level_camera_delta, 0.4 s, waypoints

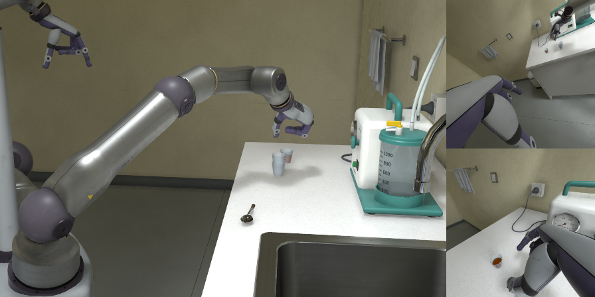R 195 409 1643, -17 82 55, 98 6 21, 32, tips 17 14 137, 26 89 138, 6 36 98, -11 30 88. L -466 226 1768, 0 100 0, -88 0 -48, 71, tips 17 12 136, 28 -114 137, 5 -36 99, -11 -30 88. Camera 525, 0 27 96, 100 -1 0

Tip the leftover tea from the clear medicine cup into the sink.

R513535539510502502500t500500500i500500500m500500500r500500500 L500500500500500500501t500500500i500500500m500500500r500500500
